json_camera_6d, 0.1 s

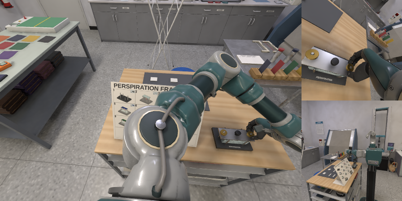R 475 158 599, 1 64 77, 29 -74 61, 20, tips 12 28 124, 24 64 124, 6 64 125, -10 43 56, -22 42 51. Base. Head -86 50. Camera 639, 0 -64 -77
{"arm": {"position": [0.475, 0.158, 0.599], "rotation": [-0.958, -0.217, 0.185, 0.285, -0.740, 0.609], "gripper": 0.020, "thumb": [0.012, 0.028, 0.124], "index": [0.024, 0.064, 0.124], "middle": [0.006, 0.064, 0.125], "ring": [-0.010, 0.043, 0.056], "little": [-0.022, 0.042, 0.051]}, "base": [0.000, 0.000, 0.000], "head": [-1.498, 0.874]}

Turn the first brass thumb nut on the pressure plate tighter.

{"arm": {"position": [0.475, 0.158, 0.598], "rotation": [-0.958, -0.217, 0.185, 0.285, -0.739, 0.610], "gripper": 0.005, "thumb": [0.025, 0.061, 0.110], "index": [0.021, 0.050, 0.120], "middle": [0.006, 0.049, 0.118], "ring": [-0.010, 0.043, 0.056], "little": [-0.022, 0.042, 0.051]}, "base": [0.000, 0.000, 0.000], "head": [-1.496, 0.874]}
